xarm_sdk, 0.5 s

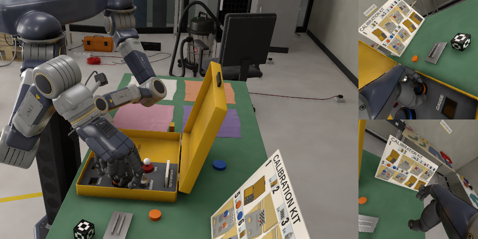R 481 -471 292, 0 0 -100, 100 0 0, 62, tips 15 8 125, 23 85 125, 6 85 125, -10 40 66, -22 39 60. L 326 -230 45, -1 0 -100, -97 25 1, 28, tips 16 -25 124, 24 -67 125, 7 -70 125, -10 -43 56, -22 -42 51. Base. Camera 801 -965 771, -31 81 -50, 92 39 6
right.set_servo_cartesian([480.7, -470.7, 292.4, -180.0, 0.0, 90.0])
right.set_gripper_position(548)
right.move_thumb(15.2, 8.3, 124.6)
right.move_index(23.5, 85.2, 125.4)
right.move_middle(6.3, 85.1, 125.0)
right.move_ring(-9.5, 39.8, 66.4)
right.move_little(-21.7, 38.7, 59.7)
left.set_servo_cartesian([326.3, -230.2, 44.8, 179.6, -0.2, -104.8])
left.set_gripper_position(252)
left.move_thumb(15.9, -24.9, 124.4)
left.move_index(23.6, -67.1, 124.9)
left.move_middle(6.9, -69.7, 125.0)
left.move_ring(-10.0, -43.2, 56.1)
left.move_little(-21.9, -41.8, 51.0)
base.move(0.0, 0.0, 0.0)

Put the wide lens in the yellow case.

right.set_servo_cartesian([480.8, -471.0, 292.2, -180.0, 0.0, 90.0])
right.set_gripper_position(549)
right.move_thumb(15.2, 8.6, 124.6)
right.move_index(23.4, 84.6, 125.4)
right.move_middle(6.2, 85.3, 125.0)
right.move_ring(-9.5, 39.8, 66.5)
right.move_little(-21.5, 38.6, 59.6)
left.set_servo_cartesian([326.3, -230.4, 45.4, 179.6, -0.3, -104.8])
left.set_gripper_position(300)
left.move_thumb(15.7, -21.5, 124.4)
left.move_index(23.8, -70.3, 124.8)
left.move_middle(7.0, -72.7, 124.8)
left.move_ring(-10.1, -43.4, 56.0)
left.move_little(-21.5, -41.8, 50.9)
